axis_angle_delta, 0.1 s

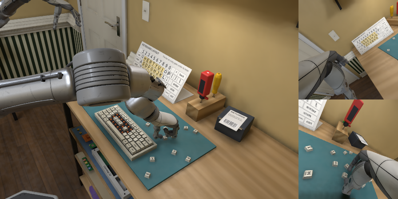R 667 -366 24, 5 -2 -100, 92 -40 5, 12, tips 16 30 123, 18 71 124, 7 47 80, -11 44 71. L 567 321 294, 0 0 -100, -100 0 0, 104, tips 9 10 133, 25 -112 135, 7 -113 135, -11 -113 131. Base. Camera 195 -836 675, 51 63 -58, 80 -60 5

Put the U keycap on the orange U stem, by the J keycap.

right position: 0.0 0.0 -0.3; gripper: 1.1; thumb: 0.0 0.2 0.0; index: 0.0 -0.2 0.0; middle: 0.0 0.0 0.0; ring: 0.0 0.0 -0.1
left position: 0.0 0.0 0.0; rotation: -0.94 0.33 0.12 0.1
base: 0.0 0.0 0.0
